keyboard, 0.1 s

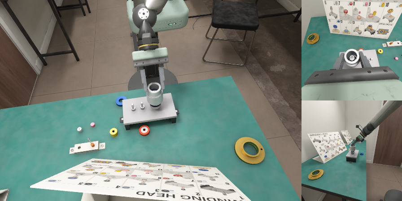R -19 475 416, 9 72 -69, -99 0 -14, 46. Base. Camera 643, -5 80 60, 100 6 0

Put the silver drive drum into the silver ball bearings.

> f5 x10
